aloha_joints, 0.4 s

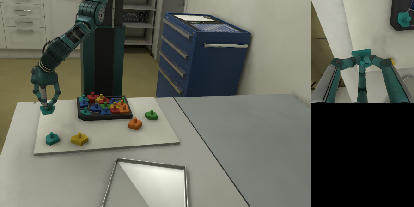R joints 38 32 45 -40 -84 -77, 394 -332 133, 0 0 -100, 69 73 0, 8, tips 0 -13 151, 11 6 152, -10 6 151. Torso joints 812. Base. Camera 1451 -353 691, -81 37 -46, 37 92 10
[0.657, 0.560, 0.788, -0.702, -1.464, -1.348, 0.05, 0.000, -0.013, 0.151, 0.011, 0.006, 0.152, -0.010, 0.006, 0.151, 0.812, 0.000, 0.000, 0.000]

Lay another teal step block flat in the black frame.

[0.657, 0.571, 0.744, -0.704, -1.439, -1.326, 0.00, 0.000, -0.005, 0.147, 0.000, -0.001, 0.145, 0.001, 0.000, 0.145, 0.826, 0.000, 0.000, 0.000]
